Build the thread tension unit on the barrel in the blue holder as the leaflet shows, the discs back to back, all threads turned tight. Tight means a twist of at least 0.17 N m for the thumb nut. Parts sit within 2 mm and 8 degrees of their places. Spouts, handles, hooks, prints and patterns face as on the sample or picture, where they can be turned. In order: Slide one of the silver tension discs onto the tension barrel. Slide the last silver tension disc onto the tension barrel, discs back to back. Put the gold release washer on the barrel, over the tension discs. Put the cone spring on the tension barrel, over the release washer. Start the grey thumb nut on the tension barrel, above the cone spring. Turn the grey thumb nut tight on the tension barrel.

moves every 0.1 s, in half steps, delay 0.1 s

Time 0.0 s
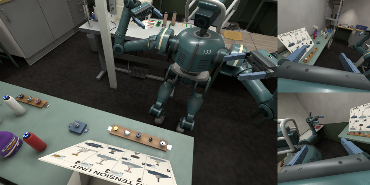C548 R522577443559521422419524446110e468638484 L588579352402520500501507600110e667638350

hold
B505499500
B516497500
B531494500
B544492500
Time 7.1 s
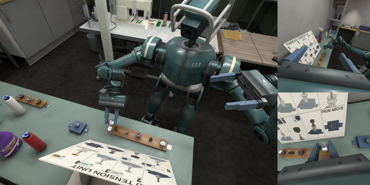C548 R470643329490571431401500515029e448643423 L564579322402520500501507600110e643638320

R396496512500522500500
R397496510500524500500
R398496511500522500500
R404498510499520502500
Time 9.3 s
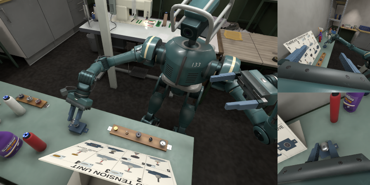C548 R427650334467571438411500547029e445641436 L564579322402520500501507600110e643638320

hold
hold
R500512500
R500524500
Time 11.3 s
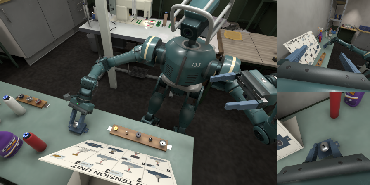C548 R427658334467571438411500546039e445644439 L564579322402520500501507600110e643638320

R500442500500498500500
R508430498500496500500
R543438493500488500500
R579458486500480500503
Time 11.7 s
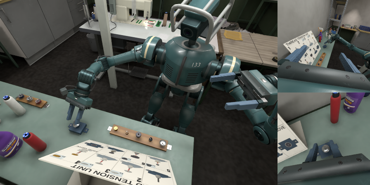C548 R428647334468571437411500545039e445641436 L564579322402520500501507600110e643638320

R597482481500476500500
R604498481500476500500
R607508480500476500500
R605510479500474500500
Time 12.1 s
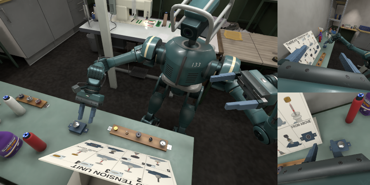C548 R447642330478571433405500530042e445640430 L564579322402520500501507600110e643638320

R605508479500474500500
R607508480500476500500
R607508480500476500500
R604508481498476499500
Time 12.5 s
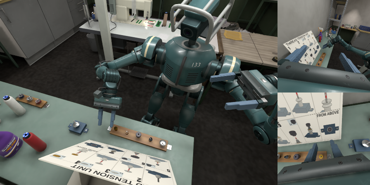C548 R471644326491571430401499512042e448643422 L564579322402520500501507600110e643638320

R607508480498474499500
R607508480500474500500
R607508480500476500500
R607508480500476500500
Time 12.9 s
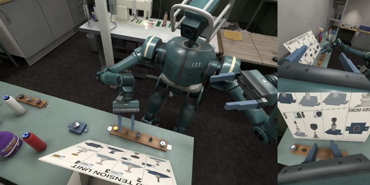C548 R494645321505570429400500493042e453646411 L564579322402520500501507600110e643638320

R606510482500474500500
R603512483500476500500
R596518483498478499500
R588524484498478499500
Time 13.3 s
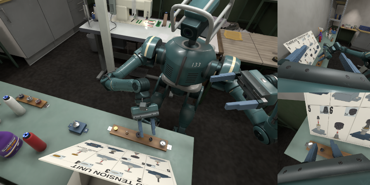C548 R518648317518571431403499474042e462647399 L564579322402520500501507600110e643638320

R568532488500482500500
R546536492500486500500
R522532496500490500500
R506522499500494500500
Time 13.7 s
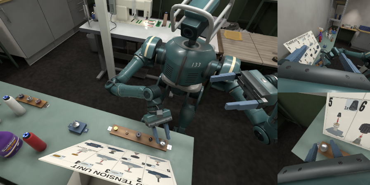C548 R532653315526570434407499463042e468650394 L564579322402520500501507600110e643638320

R500512500
hold
hold
hold
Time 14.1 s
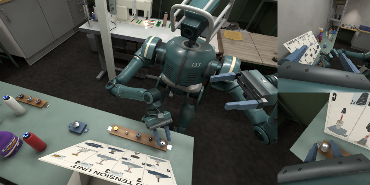C548 R534657314529570435409499459042e468652394 L564579322402520500501507600110e643638320

R497508501
R497518501
R499520502
R499514502
hold
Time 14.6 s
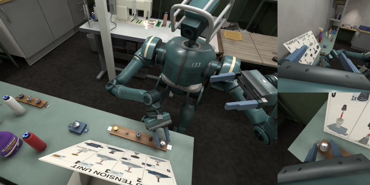C548 R534660315529570435409499459042e468654396 L564579322402520500501507600110e643638320

hold
R500500500500500500485
hold
hold
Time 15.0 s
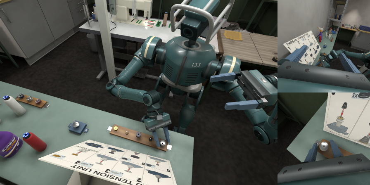C548 R533661315529570435409499459039e468654396 L564579322402520500501507600110e643638320

hold
hold
hold
R500488500
R500472500
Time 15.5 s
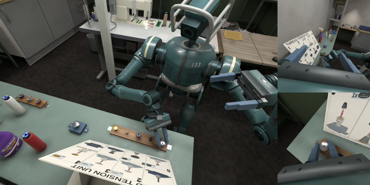C548 R533661315529570435409499459029e468654396 L564579322402520500501507600110e643638320

R500456500500504500500
R494446501500510500500
R472436505500516500500
R444434511500520500500
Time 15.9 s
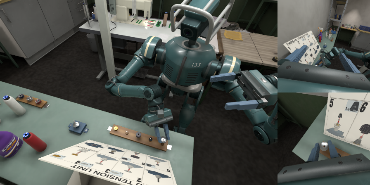C548 R532651315525570433407499464029e468649393 L564579322402520500501507600110e643638320

R420452516500522500500
R404474517500524500500
R398488518500524500500
R398496518500522500500
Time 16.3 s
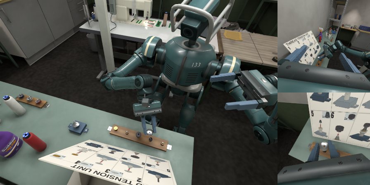C548 R514641318513570430402499481029e462644397 L564579322402520500501507600110e643639320

R397498517500522500500
R397498517500522500500
R398500518500522500500
R398498518500524500500
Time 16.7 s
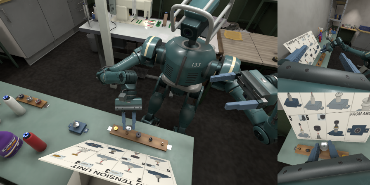C548 R491641322502570429400500497029e453643410 L564579322402520500501507600110e643639320

R398498518502524501500
R396498519502524501500
R397498517500522500500
R397496520500522500500
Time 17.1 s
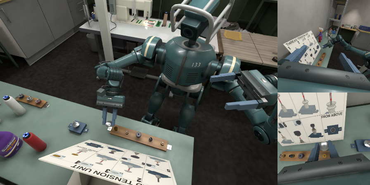C548 R469641327489570430401499515029e448642421 L564579322402520500501507600110e643639320

R400496520500522500500
R398498518499524502500
R401500518499524502500
R407500517500522500500
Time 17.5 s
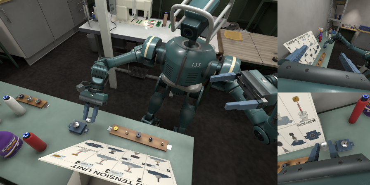C548 R446640331477570433405499532029e445640430 L564579322402520500501507600110e643638320

R420504516500518500500
R436508513500514500500
R453516509500512500500
R469524506502510501500
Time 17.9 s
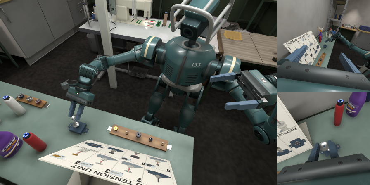C548 R431641334469570436409499542029e444639434 L564579322402520500501507600110e643638320

R484524502502506501500
R496518499
R500510500
hold
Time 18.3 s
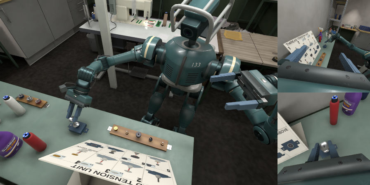C548 R427646334466571438412499547029e444640435 L564579322402520500501507600110e643638320

hold
hold
R502506501
R503512499
R501514498
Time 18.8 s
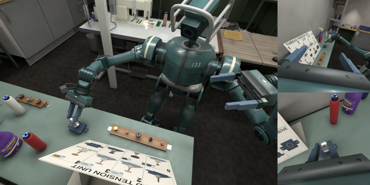C548 R427647335466571438412499547029e444640436 L564579322402520500501507600110e643638320

R500512500
hold
R500502500
hold
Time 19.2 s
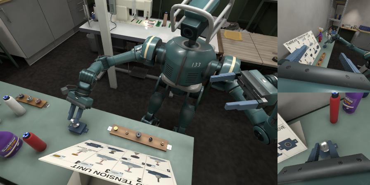C548 R427649334466570438412499547029e445641437 L564579322402520500501507600110e643638320

hold
R500512500
R500522500
R500528500
R500526500
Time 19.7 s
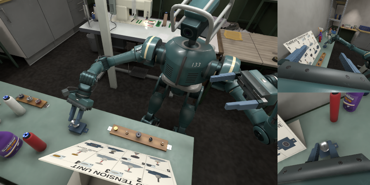C548 R427652334466571438412499547029e445642437 L564579322402520500501507600110e643638320

R500520500
R498510499
R500506500
hold
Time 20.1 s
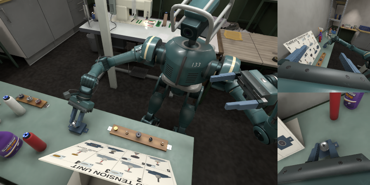C548 R427655334466570438411499546029e445643438 L564579322402520500501507600110e643638320

hold
R500502500500500500510
hold
hold
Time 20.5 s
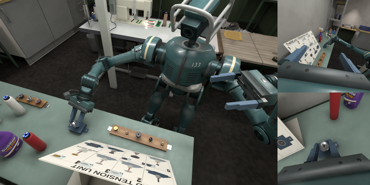C548 R427656334466570438411499546038e445643439 L564579322402520500501507600110e643638320

hold
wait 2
R500484500
R500466500
R507446500500498500500
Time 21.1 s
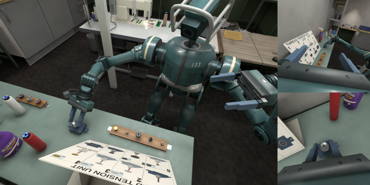C548 R427653334466570438412499547039e445643438 L564579322402520500501507600110e643638320

R519436501500492500500
R553452497500486500500
R585480495500480500490
R604502493500476500500
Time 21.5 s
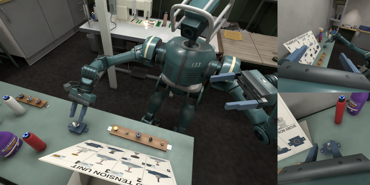C548 R433643334470570436409499542039e444640435 L564579322402520500501507600110e643638320

R607514495500476500500
R604520495501476498500
R601522493501476498500
R597528493500478500500
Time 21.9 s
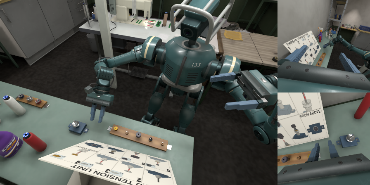C548 R459646333483571431403499522029e445642433 L564579322402520500501507600110e643638320

R583532495500480500500
R563538496501482498500
R540538498500486500500
R520532499500492500500
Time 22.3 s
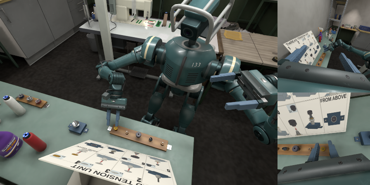C548 R474652332493571430400499509029e447647430 L564579322402520500501507600110e643638320

R507522500500496500500
R500512500500498500500
hold
hold
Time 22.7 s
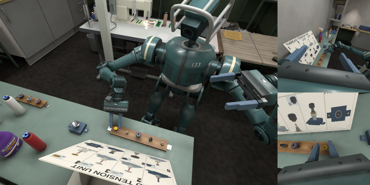C548 R477657332496571429400499505029e448649431 L564579322402520500501507600110e643638320

R500500500
R500502500
R500508500
R500514500
R500514500
R500510500
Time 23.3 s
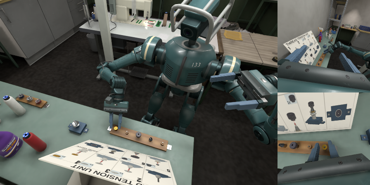C548 R477659332496571430400499505029e448650432 L564579322402520500501507600110e643638320

hold
hold
R500500500500500500485
hold
